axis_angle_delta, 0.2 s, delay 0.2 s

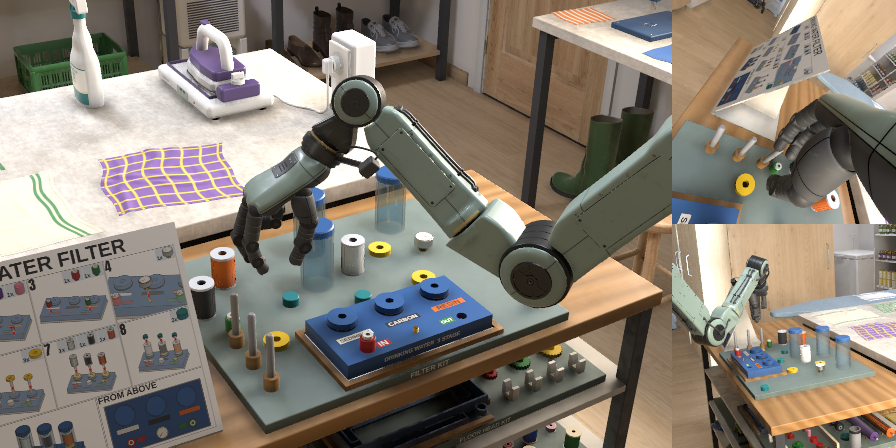R 535 418 178, 0 1 -100, 26 96 1, 33, tips 19 31 148, 31 82 150, 8 82 150, -13 48 80. Base. Camera -564 955 927, 75 -44 -49, -50 -87 0

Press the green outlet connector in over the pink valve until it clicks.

position: 5.3 4.2 -1.9; rotation: -0.08 0.02 1.00 10.1; gripper: 3.3; thumb: 0.0 0.0 0.0; index: 0.1 0.0 0.0; middle: 0.0 0.0 0.0; ring: 0.0 0.0 0.0
